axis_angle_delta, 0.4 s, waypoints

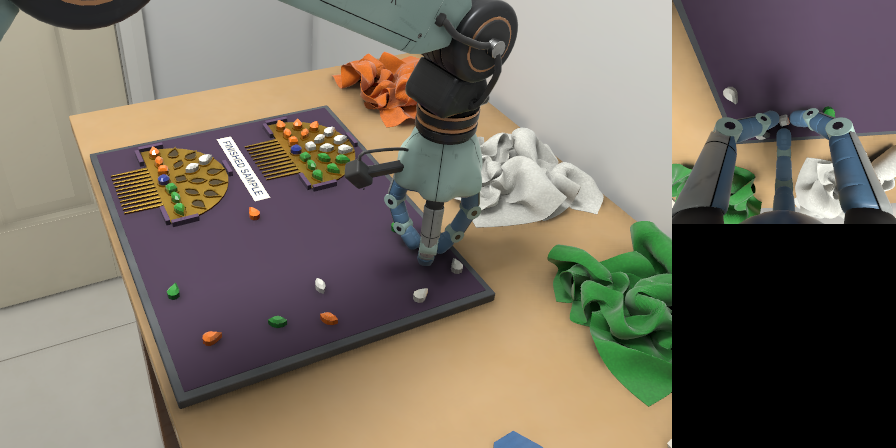R 638 86 831, 0 0 -100, 58 81 0, 15, tips 0 -15 146, 14 8 146, -13 7 146. Base. Camera 278 -388 1335, 36 69 -63, 90 -43 3

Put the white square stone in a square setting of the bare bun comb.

position: 0.0 0.0 -0.3; gripper: 1.1; thumb: 0.0 0.3 0.0; index: -0.4 -0.2 0.1; middle: 0.3 -0.2 0.1
base: 0.1 0.1 0.0
